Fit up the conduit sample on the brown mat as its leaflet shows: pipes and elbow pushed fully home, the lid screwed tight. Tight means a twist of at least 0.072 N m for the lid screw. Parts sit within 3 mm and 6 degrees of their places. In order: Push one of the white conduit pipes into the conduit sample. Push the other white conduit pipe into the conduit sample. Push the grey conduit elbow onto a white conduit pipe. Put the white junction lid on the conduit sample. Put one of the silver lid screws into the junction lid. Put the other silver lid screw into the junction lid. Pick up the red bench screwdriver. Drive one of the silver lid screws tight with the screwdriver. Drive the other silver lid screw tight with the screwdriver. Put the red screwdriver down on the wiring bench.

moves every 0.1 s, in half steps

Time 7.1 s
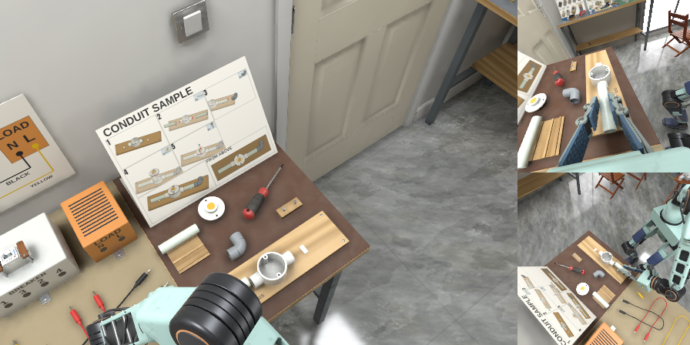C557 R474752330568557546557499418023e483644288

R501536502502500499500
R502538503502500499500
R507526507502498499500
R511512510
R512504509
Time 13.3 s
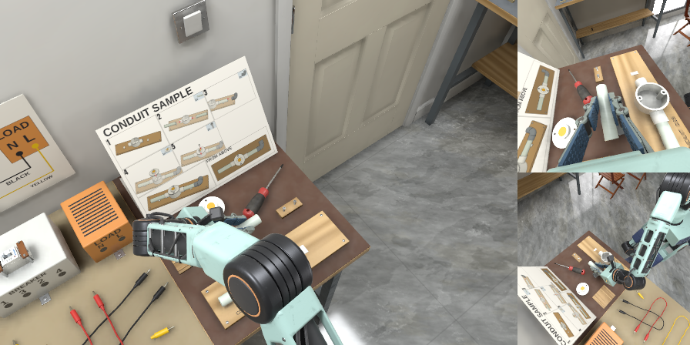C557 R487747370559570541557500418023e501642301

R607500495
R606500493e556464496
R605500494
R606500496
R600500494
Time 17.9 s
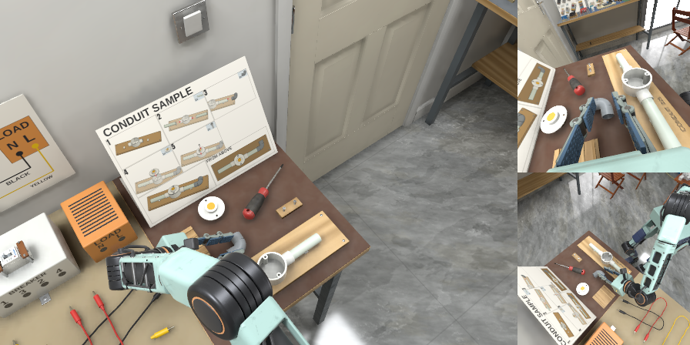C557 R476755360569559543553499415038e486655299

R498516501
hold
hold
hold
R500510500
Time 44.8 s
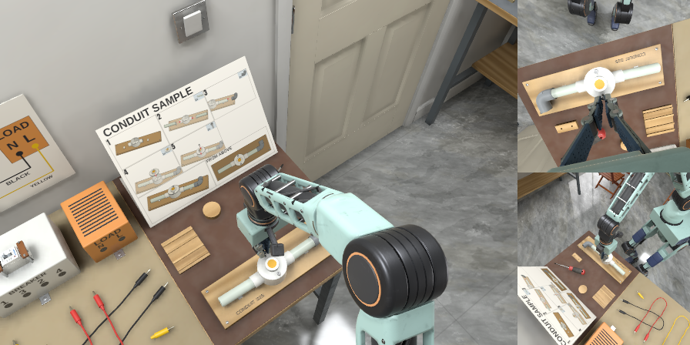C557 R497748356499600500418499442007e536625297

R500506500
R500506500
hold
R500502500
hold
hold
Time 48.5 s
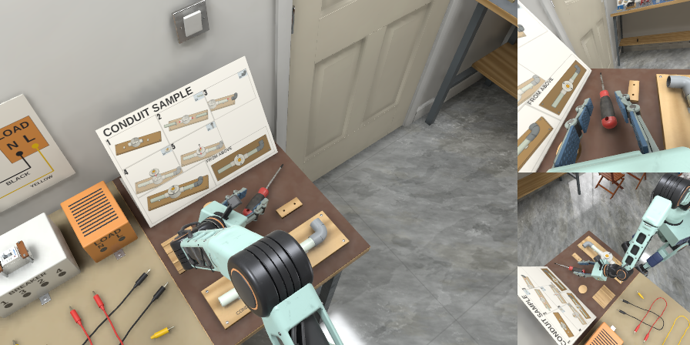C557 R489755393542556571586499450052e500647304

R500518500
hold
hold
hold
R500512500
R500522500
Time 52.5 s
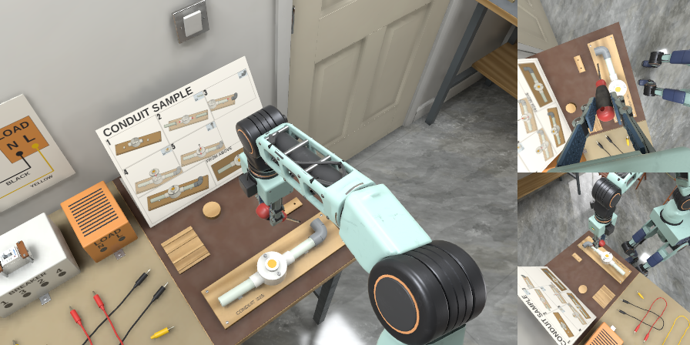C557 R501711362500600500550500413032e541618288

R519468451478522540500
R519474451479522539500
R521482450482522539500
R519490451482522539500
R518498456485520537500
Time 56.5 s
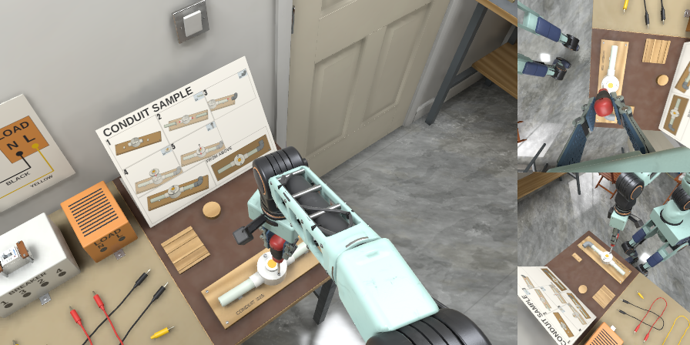C557 R505713343501600502424500565031e535608266

R497508502497604499500
R498508501498604501500
R501508502498604501500
R501508502498604501500
R499508503497600499500
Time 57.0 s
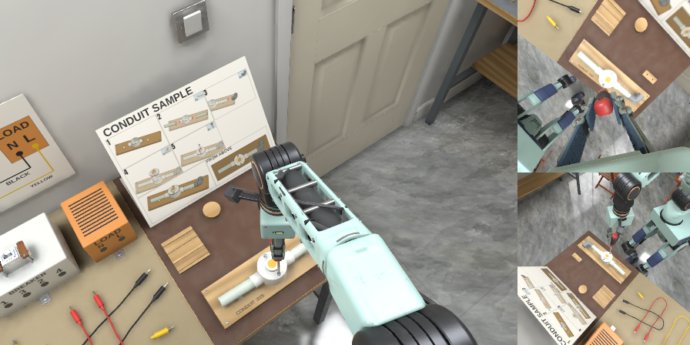C557 R505713344502600500511500599031e532609267

R498508501497582499500
R500508500498558501500
R501508497498532501500
hold
hold
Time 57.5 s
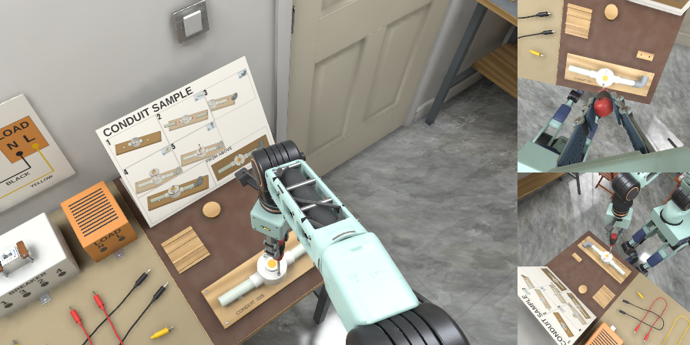C557 R505713344502600500545500589031e531609268

hold
R499498498
R499490498498498501500
R499484498499482503500
R501486497499462503500
R501494497501432502500e515496498
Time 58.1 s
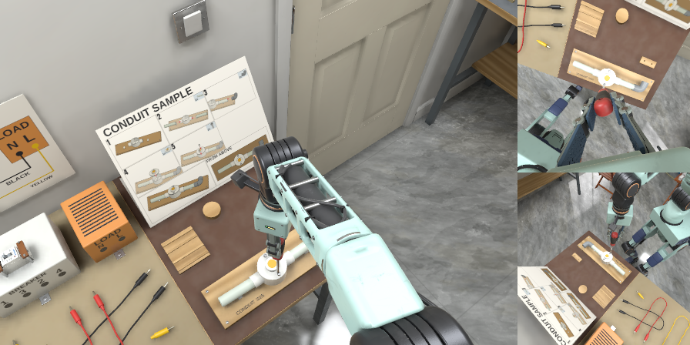C557 R505710344501600499526501597031e532609267

R499498498500406500500
R501498497500398500500
R500500496500396500500
R502500496500394500500
R502500496500394500500
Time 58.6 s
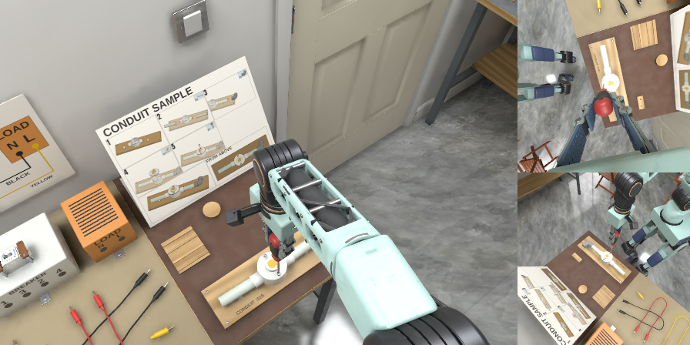C557 R505710343500600500434500575031e535608267

R503500498500392500500
R503500498500394500500
R504500500500396500500
R504500500500392500500
R504500500500392500500
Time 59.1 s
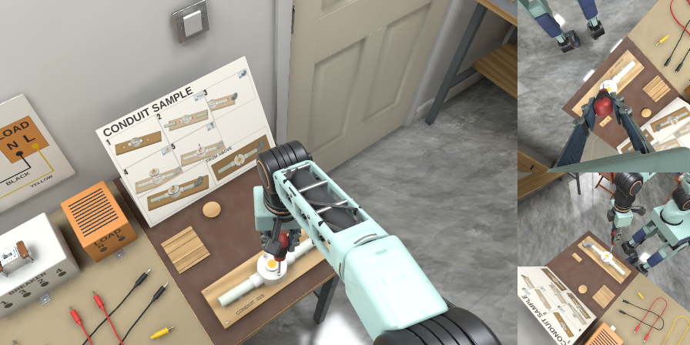C557 R506710342500600500401500484031e537608266

R504500500500394500500
R503500501500396500500
R502500503500394500500
R502500503500394500500e517504508
R502500503500394500500
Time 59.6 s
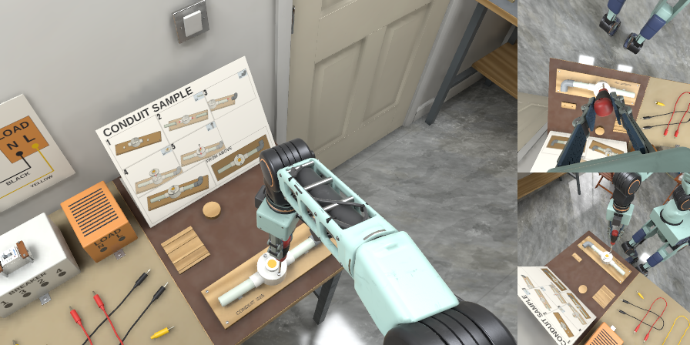C557 R506710343499600499460499408031e540608268

R502498503500394500500
R500500504502392499500
R499500503500394500500
R499500503500394500500
R498500504500394500500
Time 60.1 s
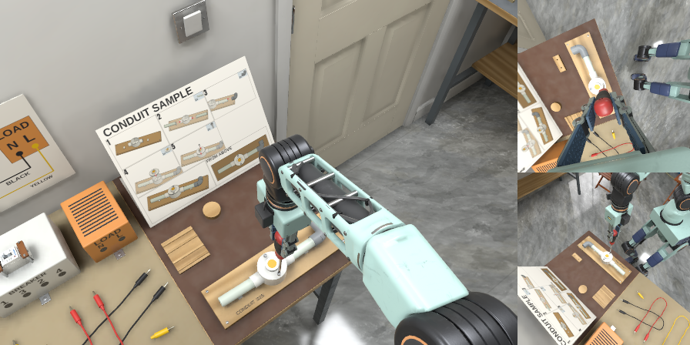C557 R506710344499600499556499417031e543609270

R497500502500398500500
R497500502501416502500
R498500501501440502500e517504508
R500500500500466500500
hold
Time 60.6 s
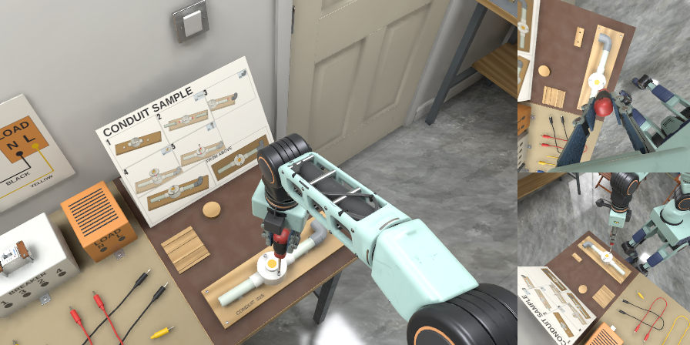C557 R506710344499600499592500462031e547611273

hold
hold
R498504497502500499500
R497508495503500498500
R497510495503502498500
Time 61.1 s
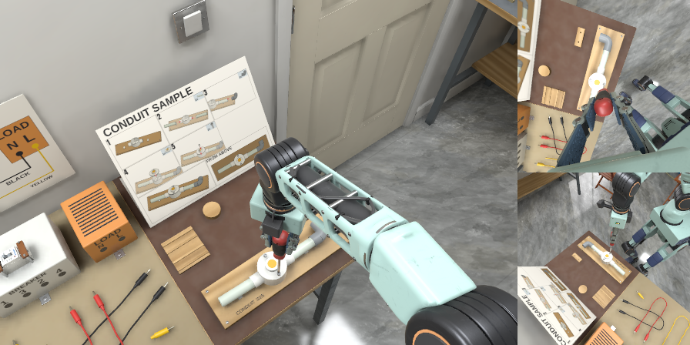C557 R506711344500600500592500461031e547610272

R501510497502504499500
R500510500500508500500
R500508500500512500500
R500506500500524500500
R500506500498540501500
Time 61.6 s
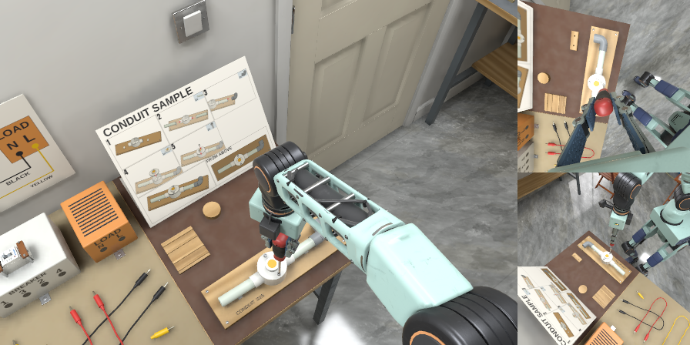C557 R506712343501600501585499448031e546610272

R500506500498568501500
R500506500500592500500
R500506500500604500500
R500506500500606500500
R500506500500606500500
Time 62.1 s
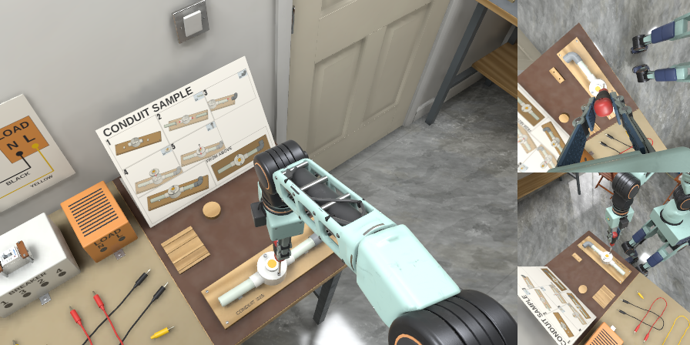C557 R506712344501600499514499401031e542610271

R500506500500606500500
R500506500498606501500
R500506500498606501500
R500506500498606501500
R499506498500606500500
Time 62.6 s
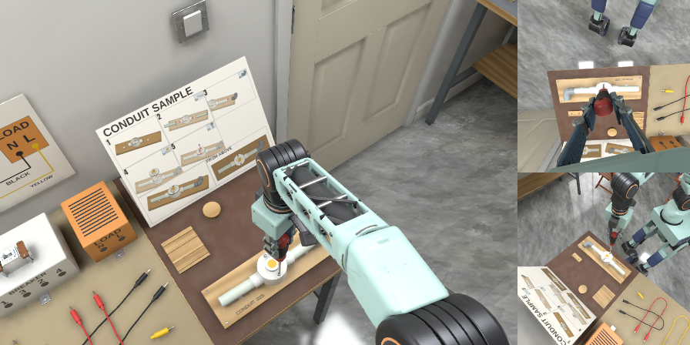C557 R506713344500600499432499427031e539609270

R499506498498606501500
R499506498498606501500
R500506500498608501500
R499506498498606501500
R499506498498606501500
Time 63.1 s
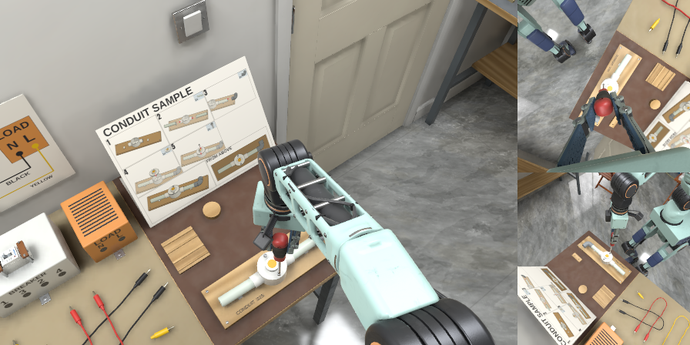C557 R506713344499600499404500527031e536609269

R499506498498606501500
R499506498501606502500
R501506497500606500500
R500506500498606501500
R500506500498608501500
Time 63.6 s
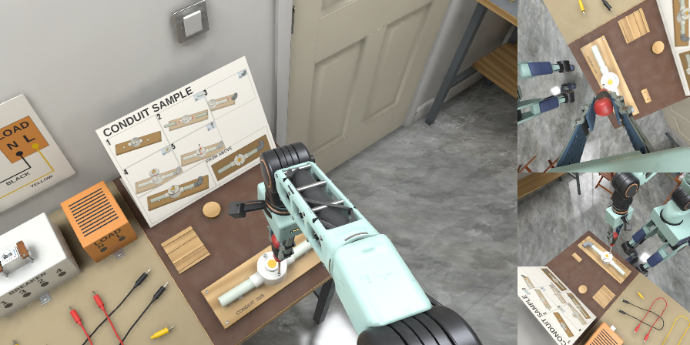C557 R506713344498600500470500595031e533608267

R499506498500606500500
R499506498500602500500
R500506500498584501500
R500506500498560501500
R499506498498534501500
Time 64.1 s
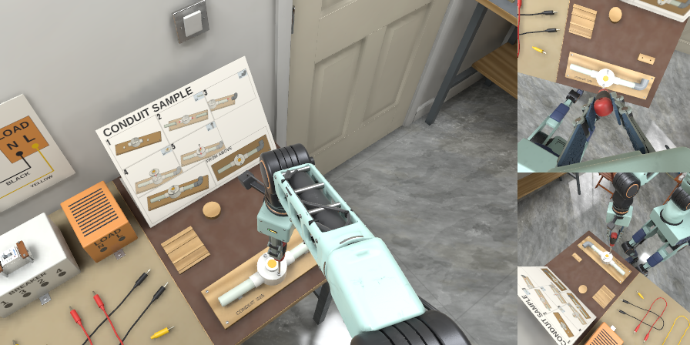C557 R506713344499600501543500590031e531608266

hold
hold
R501496497
R501488497498498501500
R499484498500482500500
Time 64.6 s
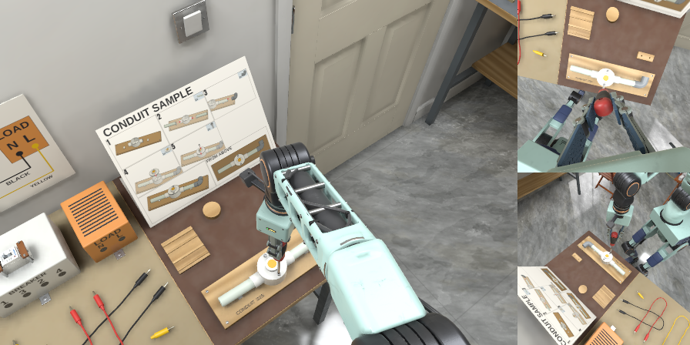C557 R506712343499600500545500589031e531608265

R500488500500462500500
R501494502500432500500
R501498502500406500500
R500500500500396500500e514502508
R500500500500394500500
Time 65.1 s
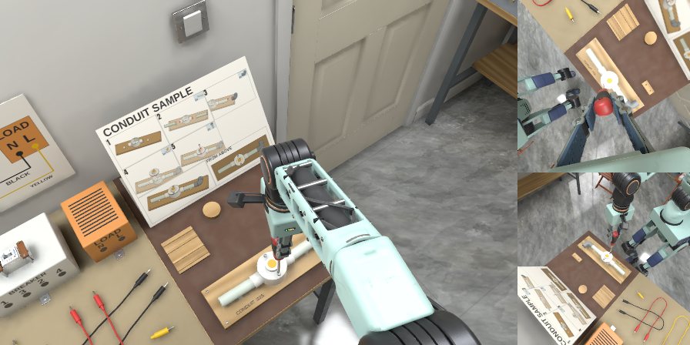C557 R506710343498600499468500595031e533608266

R500500500500394500500
R497500499500394500500
R500500500502394499500
R503500501500394500500
R500500500500394500500
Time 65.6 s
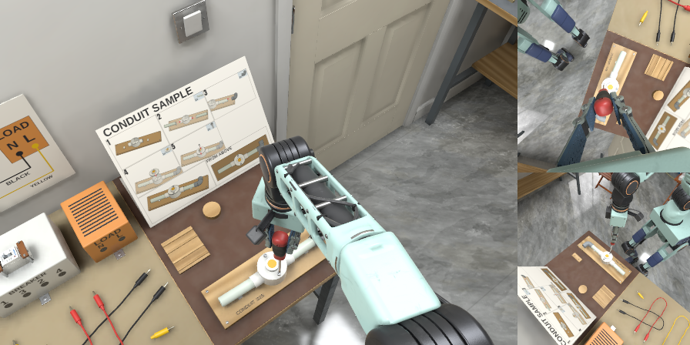C557 R506710343499600498403499524031e535608268

R498500501500394500500
R500500500500394500500
R502500499500394500500
R500500500500394500500
R500500500500394500500
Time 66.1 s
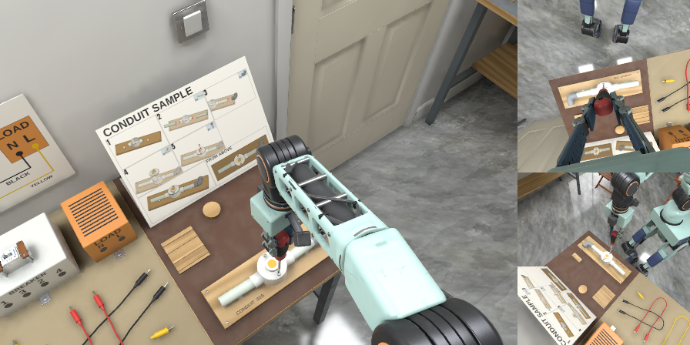C557 R506710344500600498427499431031e537609269

R500500500500394500500
R500500500500392500500
R500500500500394500500e517500504
R500500500502394499500
R500498500501394502500
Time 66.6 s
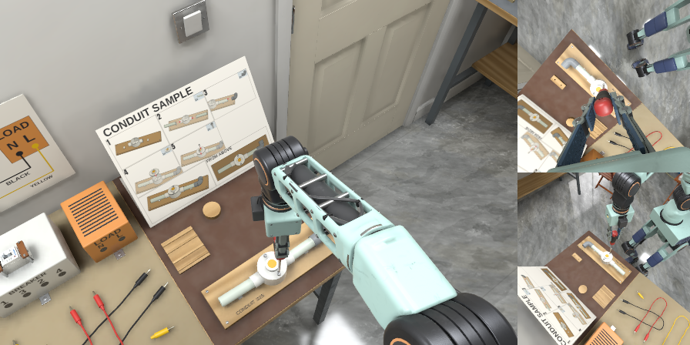C557 R506710344501600499520499402031e541609270

R499498498500394500500
R500500500500394500500
R500502500500398500500
R502500499500416500500
R500500500500440500500
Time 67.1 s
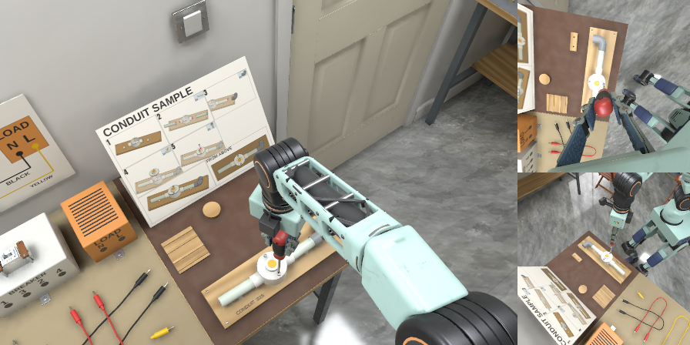C557 R506710343501600500589499454031e544609270

R500500500500468500500
hold
hold
hold
R500504500502500499500
R500508500
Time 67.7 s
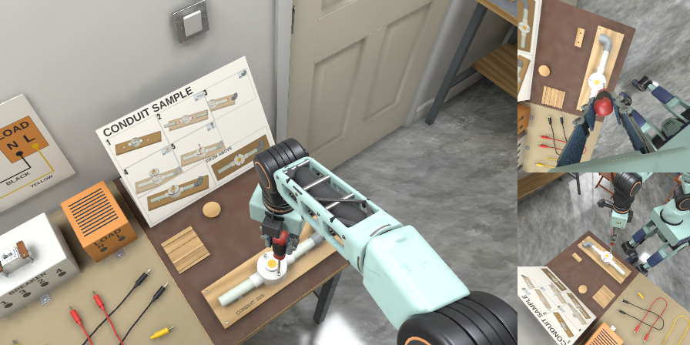C557 R506711343501600501592499462031e544609270

R500510500502502499500
R500510500500504500500
R499510498500508500500
R500508500500512500500
R500506500500524500500
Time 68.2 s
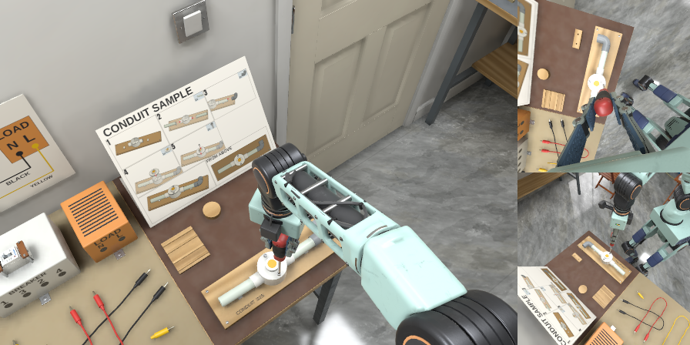C557 R506713343502600501590499457031e544609271

R500508500500540500500
R500508500500568500500
R500508500500594500500
R500506500500604500500
R500506500500606500500
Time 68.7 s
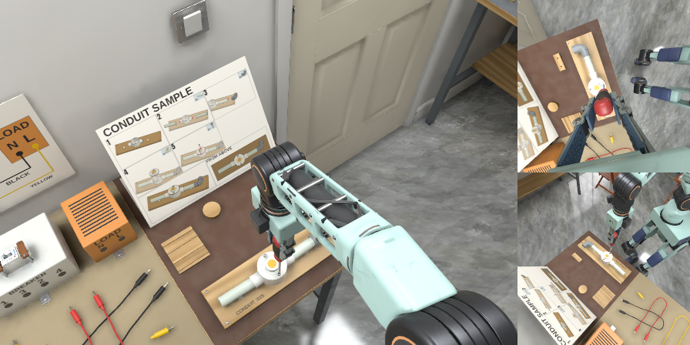C557 R506713343502600500543499410031e541609271

R500506500500606500500
R501506502500606500500
R501506502500606500500
R500506500500606500500
R502506499500606500500
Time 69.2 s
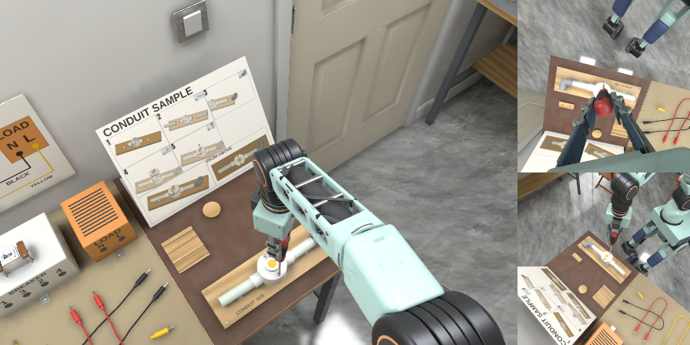C557 R506713344502600498448499415031e538609271

R502506499500606500500
R500506500500606500500
R500506500500608500500
R500506500500606500500
R502506499498606501500
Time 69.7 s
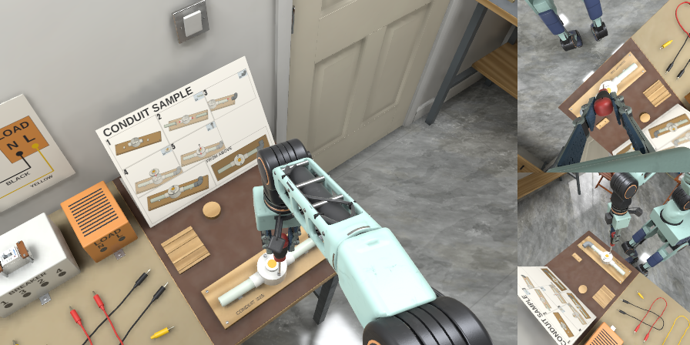C557 R506713344500600498400499497031e535609269

R502506499498606501500
R500506500500606500500
R499506498500606500500
R499506498500606500500
R500506500500606500500
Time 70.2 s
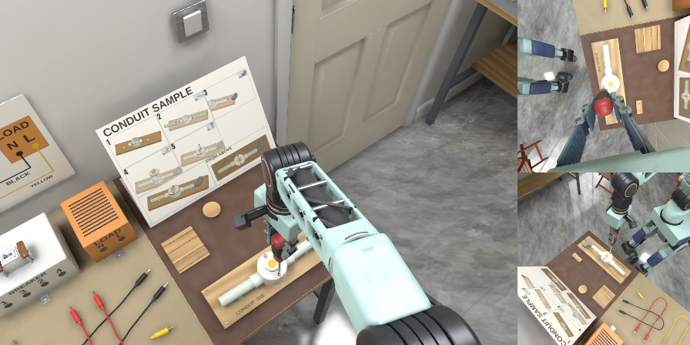C557 R506713343498600499443499582031e533608267

R500506500498606501500
R500506500498608501500
R499506498500602500500e500500496
R499506498500584500500
R502506499498560501500
